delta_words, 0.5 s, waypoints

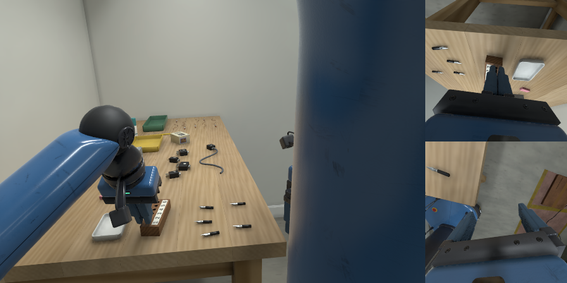R 179 301 451, 3 99 11, 85 -8 52, 94. L -152 291 472, 2 90 43, -100 0 5, 6. Camera 343, -1 29 96, 100 5 0

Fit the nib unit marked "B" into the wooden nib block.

L down 6 away 1 open 1
